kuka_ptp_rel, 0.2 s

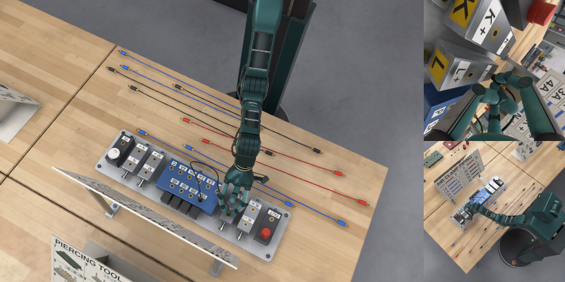R joints -19 29 83 -1 -98 10, 648 171 75, 80 13 -59, 59 6 81, 20, tips 0 29 104, 10 6 151, -12 7 153. Torso joints 670. Base. Camera 975 245 1233, -40 -19 -90, -46 89 2

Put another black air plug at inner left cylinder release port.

PTP_REL {A1 -0.03, A2 -0.02, A3 -0.41, A4 0.00, A5 0.43, A6 0.03}
GRIP(4.5)
